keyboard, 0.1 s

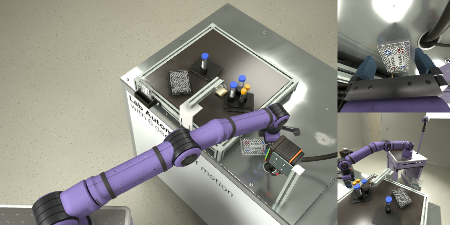R 393 1419 846, 0 100 0, 1 0 -100, 94. Camera 1475, -1 82 57, 100 1 0

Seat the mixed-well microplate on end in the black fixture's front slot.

> a1 f11 w1
